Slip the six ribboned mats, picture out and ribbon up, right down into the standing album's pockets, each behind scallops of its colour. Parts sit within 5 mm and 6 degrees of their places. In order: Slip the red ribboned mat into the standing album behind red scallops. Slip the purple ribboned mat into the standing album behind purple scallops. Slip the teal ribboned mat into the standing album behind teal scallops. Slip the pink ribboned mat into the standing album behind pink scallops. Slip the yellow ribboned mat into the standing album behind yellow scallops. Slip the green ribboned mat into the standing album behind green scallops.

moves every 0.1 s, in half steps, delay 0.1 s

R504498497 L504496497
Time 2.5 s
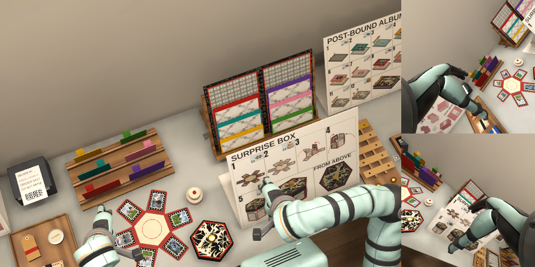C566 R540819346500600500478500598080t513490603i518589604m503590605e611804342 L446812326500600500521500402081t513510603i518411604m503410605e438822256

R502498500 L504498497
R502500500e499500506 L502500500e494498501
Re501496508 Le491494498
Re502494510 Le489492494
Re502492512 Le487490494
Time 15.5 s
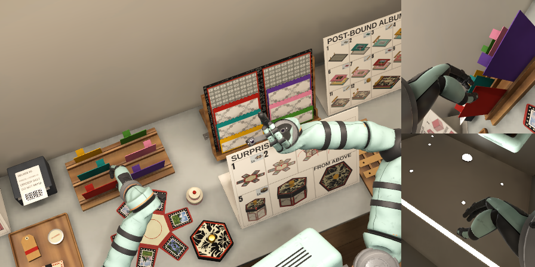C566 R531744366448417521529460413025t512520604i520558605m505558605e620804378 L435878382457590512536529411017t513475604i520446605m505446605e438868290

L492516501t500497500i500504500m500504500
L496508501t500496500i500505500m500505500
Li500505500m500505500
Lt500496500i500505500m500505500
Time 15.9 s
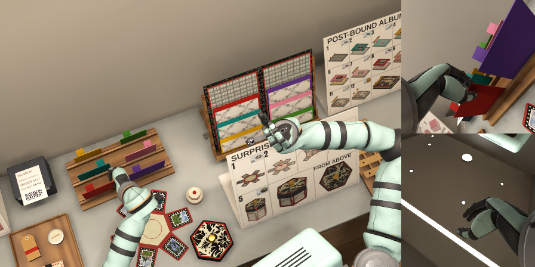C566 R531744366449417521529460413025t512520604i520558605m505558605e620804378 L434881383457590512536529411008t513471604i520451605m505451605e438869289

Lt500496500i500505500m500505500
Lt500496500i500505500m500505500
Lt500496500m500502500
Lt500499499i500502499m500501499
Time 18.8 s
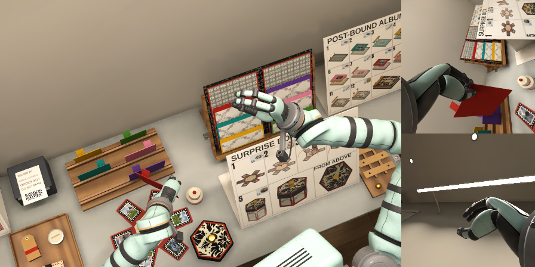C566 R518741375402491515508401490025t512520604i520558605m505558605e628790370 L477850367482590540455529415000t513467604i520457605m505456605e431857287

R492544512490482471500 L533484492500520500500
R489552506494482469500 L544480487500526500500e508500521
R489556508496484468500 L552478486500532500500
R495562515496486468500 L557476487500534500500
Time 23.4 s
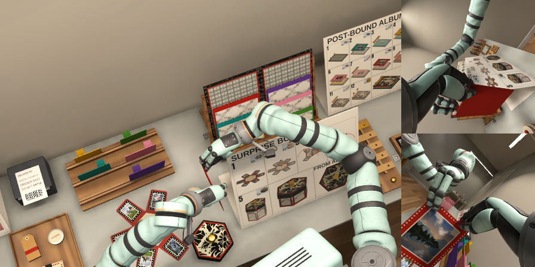C566 R504833378454585474422447466000t513534604i520544605m505545605e605837382 L509838360510590543412528461000t513467604i520457605m505456605e437851303

Rt501509497i499495498m499496498 Lt501493498i499504498m500504498
L502496498t500498499i500501499m500501499
L502494498t500501500i500499500m500499500
Lt500501500i500499500m500499500
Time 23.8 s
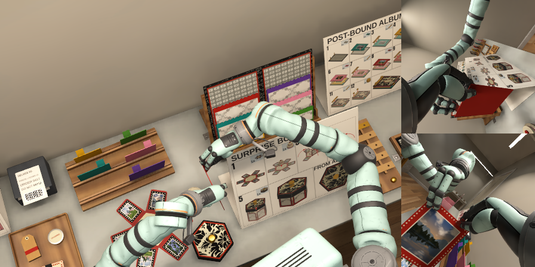C566 R504833378454585474422447466000t513535604i520544605m505545605e605837382 L509838360510590543412528461000t513467604i520456605m505456605e437851303

L501492496t500502500i500498500m500498500
L498480490t500502500i500497500m500497500
L495466483t500506500i500493500m500493500
L487454472t500511500i500488500m500488500
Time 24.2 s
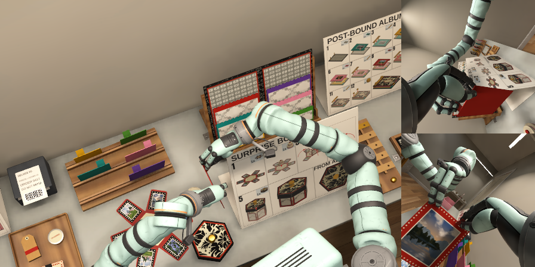C566 R504833378454585474422447466000t513535604i520544605m505545605e605837382 L508834358510590543412528461006t512470604i520453605m505452605e436847303

R504498497 L473452464t500509500i500489500
R515500503 L451468467500494500500e472486459
R525500514500504500500 L435492478500484500500e471506446
R520496529500514500500 L447512502500474500500
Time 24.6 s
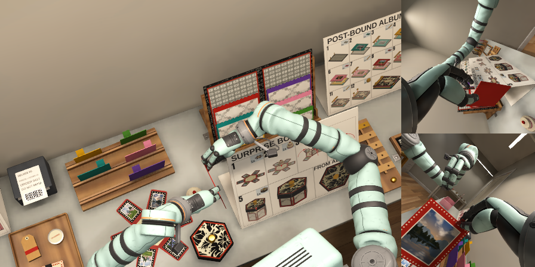C566 R506834380453585475422447467000t513535604i520544605m505545605e608837382 L498828352508590544415529456025t512479604i520442605m505442605e430843294

R508490541500524498500 L468524522500468500500
R492484544499530496500 L480528532500466500500
R482482542501532496500 L484530536500466500500
R486482543501534496500 L484530536500466500500
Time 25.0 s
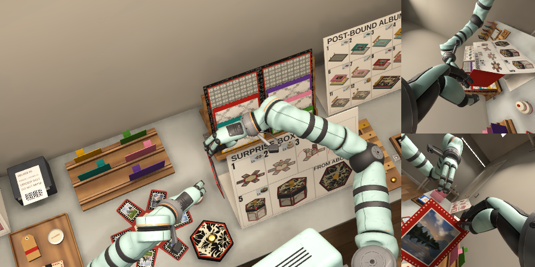C566 R505831390451586484415449485000t513535604i520544605m505545605e610833383 L492834359497590544428529437025t512479604i520442605m505442605e429845291

R492484544502534498500 L486530533500464502500e511514514
R498484545502534498500 L486530535500464502500
R505486546502534498500 L489530537500464500500
R507488539502528498500 L489530537502464500500
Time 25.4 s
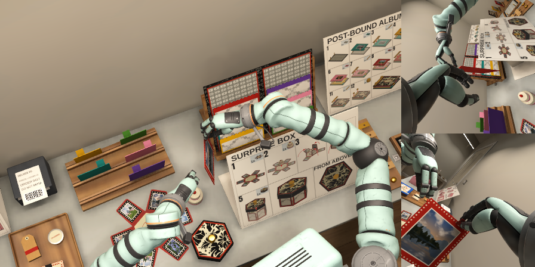C566 R504829399451587495413451504000t513535604i520544605m505545605e611828383 L488841366487590542445528421025t512479604i520442605m505442605e430847293

R508490529502522498500 L487530537502466502500
R506494519502516498500 L484530536500466502500
R505492513502512500500 L486530535500464502500
R508492521500516498500 L487530537500464500500
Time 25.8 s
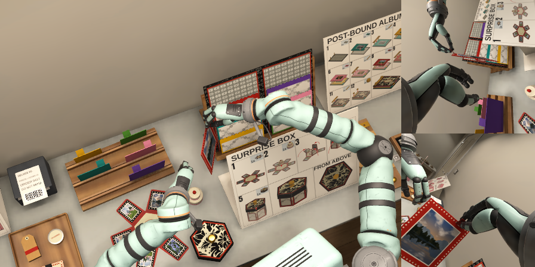C566 R505828406452588504414452518000t513535604i520544605m505545605e613823382 L484849375475590536471528409025t512479604i520442605m505442605e435849300

R514492530500522498500 L487530537500466500500
R518488539502528498500 L487530537502466502500
R520488543501532496500e506470497 L486530535502464502500
R523486545501534496500i498494498 L486530535500464500500
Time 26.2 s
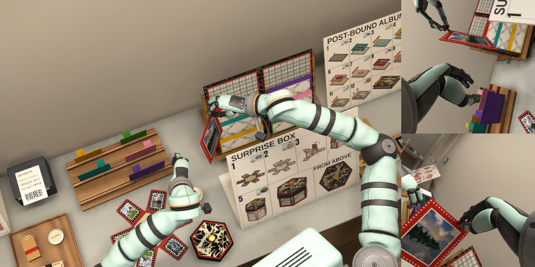C566 R508826414455589512417454532000t513535604i520544605m505545605e614820382 L480855383467590530493529405025t512479604i520442605m505442605e439852304

R525486544501534496500 L485530538500466500500
R527486544501536496500 L485532538500466502500
R528486541501536496500 L485534538500464502500
R530486541501534496500 L480540536502466502500
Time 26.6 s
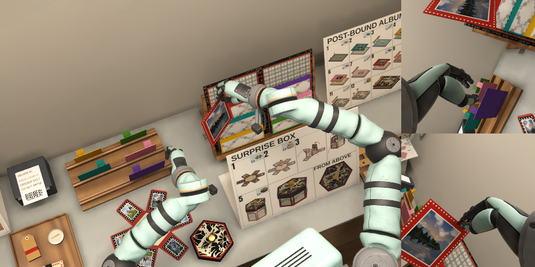C566 R514824426464590524429457556000t513535604i519544605m505545605e615813381 L476864392460590518522528406025t512479604i520442605m505442605e448856313

R530484541502534498500 L478544533502470502500
R530486539501534496500 L480538524500480500500
R532486539501534496500 L486528513500490500500
R530486539501534496500 L492516501
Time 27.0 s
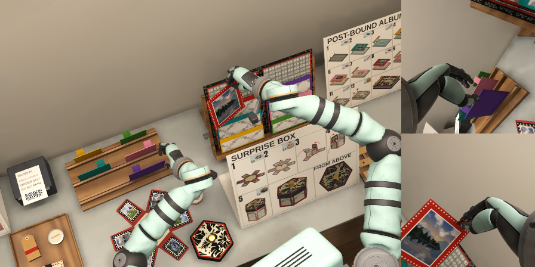C566 R521822435472591531442458570000t513535604i519544605m505545605e615811381 L472872397458590511536528411025t512479604i520442605m505442605e453859316

R530486541501534496500
R525492546501532496500
R520500549501530496500
R510508541502520498500
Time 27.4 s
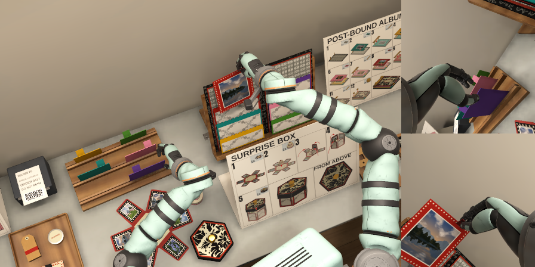C566 R527820446483591537460459582000t513534604i519544605m505545605e611808380 L471873397457590511536529411025t512479604i520442605m505442605e453859315

R500510531502510498500
R497506515 L502496498
hold
hold
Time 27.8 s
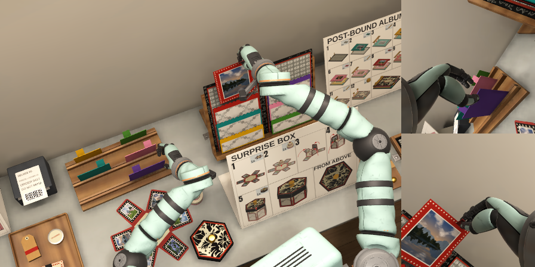C566 R528822452487591538466459585000t513534604i519544605m505545605e606809381 L471874398457590511536528411025t512479604i520442605m505442605e453859315

hold
hold
R499498496
hold
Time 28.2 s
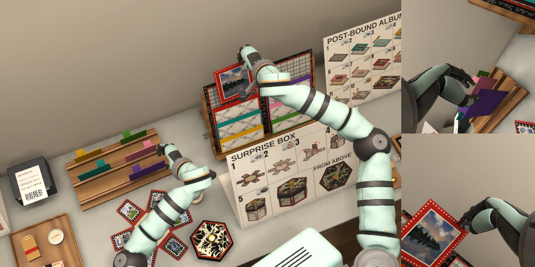C566 R528822452487591539466459585000t513534604i519544605m505545605e606809381 L471873398457590511536528411025t512479604i520442605m505442605e453859315

hold
hold
R496508501498498500500
R493518507498498498500
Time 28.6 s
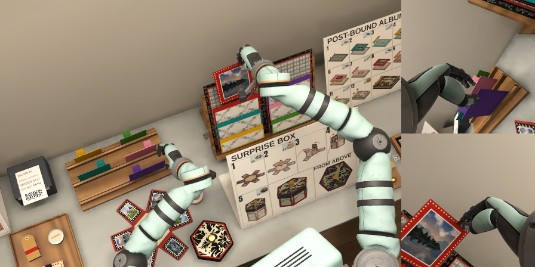C566 R528823452487591539466459585000t513534604i519544605m505545605e606809381 L471873398457590511536528411025t512479604i520442605m505442605e453859315

R494518511498500498500
R494514511498500498500
R497510505500500500500
R502508498502500502500
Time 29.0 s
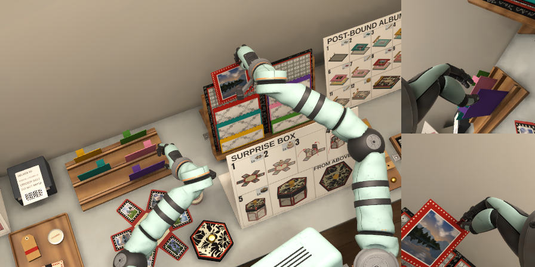C566 R526827455488592536465462585000t513534604i519544605m505545605e603811381 L471874398457590511536528411025t512479604i520442605m505442605e453859315

R503510493
R502512491500500500500
R497508493
R488502492498500498500t500509497m500497499
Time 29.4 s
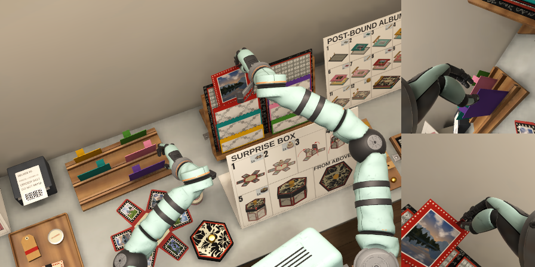C566 R526830454487592537465461585000t513534604i519544605m505545605e604813382 L471873398457590511536528411025t512479604i520442605m505442605e453859315

R490498492
hold
hold
hold
hold
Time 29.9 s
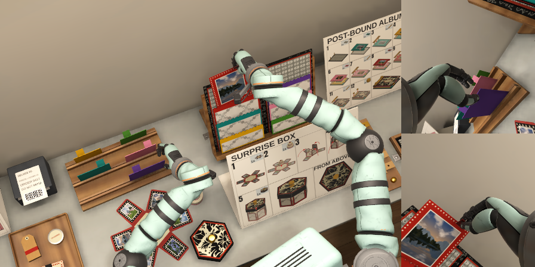C566 R525831453488592536465462585000t512535604i519544605m505545605e603813382 L471873398457590511536528411025t512479604i520442605m505442605e453859315

R502498498496502501500
R504502499494502503500e494494499
R508510500493504503500
R514520499491504506500
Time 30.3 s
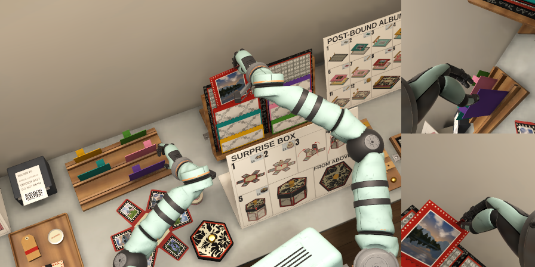C566 R525832454487594533467465588000t512535604i519544605m505545605e603812382 L471873398457590511536528411025t512479604i520442605m505442605e453859315

R517534495493504505500
R519544490493504503500
R515548485
R513546481496500501500
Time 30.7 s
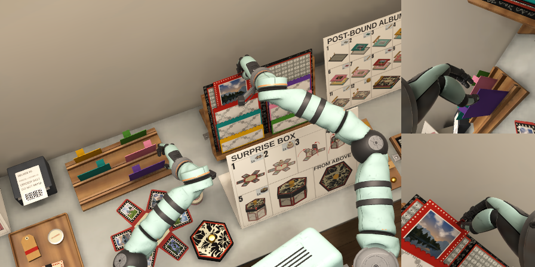C566 R529840453485595528470468590000t512535604i519544605m505545605e607815382 L471873398457590511536528411025t512479604i520442605m505442605e453859315

R509536482
R506524487
R502510491
R501500494
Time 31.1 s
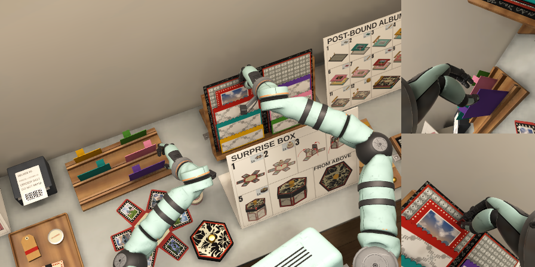C566 R530848450485595527470469590000t512535604i519544605m505545605e611819382 L471873398457590511536528411025t512479604i520442605m505442605e453859315

hold
hold
L493512497t500498500i500503500m500503500
L485528499502498500500t500496500i500505500m500505500
L484532501t500496500m500505500
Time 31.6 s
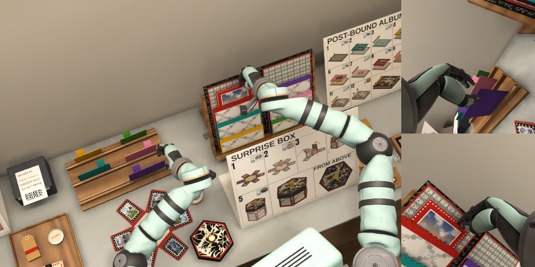C566 R530848450485595527470469590000t512535604i519544605m505545605e611819382 L470876398457590511537529411023t512479604i520443605m505443605e452860314

L486526501t500496500i500505500m500505500
L492512500t500497500i500505500m500505500
Lt500497500i500505500m500505500
L501498496t500497500i500505500m500506500
